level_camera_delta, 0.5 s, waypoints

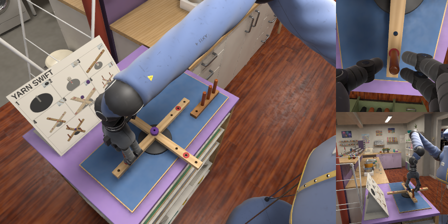R -150 768 386, -1 100 2, 79 2 -61, 28, tips 0 -26 177, 15 25 178, -15 25 179. Camera 908, 0 81 59, 100 0 0

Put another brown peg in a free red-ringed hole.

R511464511500500500501t500500500i500500500m500500499
